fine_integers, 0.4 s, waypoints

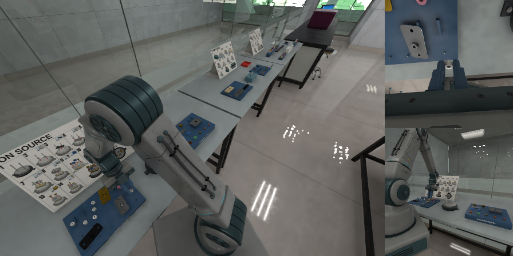R 319 280 80, -32 -18 -93, 50 -87 0, 13. Base. Camera -2 120 697, 66 -26 -71, -37 -93 0
31918,27995,8025,28940,7721,-5474,1302,0,0,0

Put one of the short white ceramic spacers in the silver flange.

41783,18514,16419,28907,7700,-5547,834,8,0,-4
